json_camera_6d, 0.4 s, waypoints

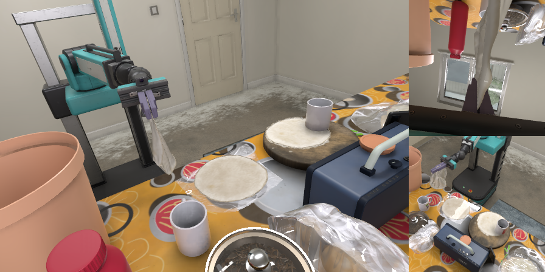R -117 -53 527, 31 46 -83, 94 -26 21, 2. Camera 1246, -12 -86 -50
{"arm": {"position": [-0.117, -0.053, 0.527], "rotation": [0.117, 0.850, 0.513, 0.944, -0.256, 0.209], "gripper": 0.002}}

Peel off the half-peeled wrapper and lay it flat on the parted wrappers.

{"arm": {"position": [-0.139, -0.052, 0.540], "rotation": [0.121, 0.849, 0.514, 0.987, -0.157, 0.027], "gripper": 0.000}}
